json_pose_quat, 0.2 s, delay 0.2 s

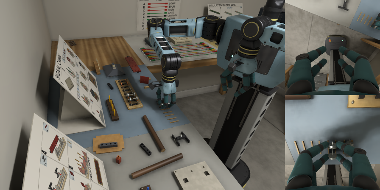R 406 -177 26, 0 0 -100, -32 -95 0, 16, tips 19 -16 130, 19 16 131, -19 16 131, -19 -16 131. L 317 68 211, -1 0 -100, 0 -100 0, 30, tips 19 23 131, 19 -23 131, -19 -23 131, -19 23 131. Base. Camera 964 313 588, -53 -62 -58, -78 62 4
{"right": {"position": [0.406, -0.177, 0.026], "rotation": [0.002, 0.986, -0.165, 0.002], "gripper": 0.016, "thumb": [0.019, -0.016, 0.130], "index": [0.019, 0.016, 0.131], "middle": [-0.019, 0.016, 0.131], "ring": [-0.019, -0.016, 0.131]}, "left": {"position": [0.317, 0.068, 0.211], "rotation": [0.001, -1.000, 0.000, 0.003], "gripper": 0.030, "thumb": [0.019, 0.023, 0.131], "index": [0.019, -0.023, 0.131], "middle": [-0.019, -0.023, 0.131], "ring": [-0.019, 0.023, 0.131]}, "base": [0.000, 0.000, 0.000]}

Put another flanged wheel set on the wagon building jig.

{"right": {"position": [0.421, -0.244, 0.074], "gripper": 0.001, "thumb": [0.019, -0.010, 0.128], "index": [0.019, 0.005, 0.127], "middle": [-0.019, 0.006, 0.127], "ring": [-0.019, -0.004, 0.126]}, "left": {"position": [0.317, 0.069, 0.211]}}
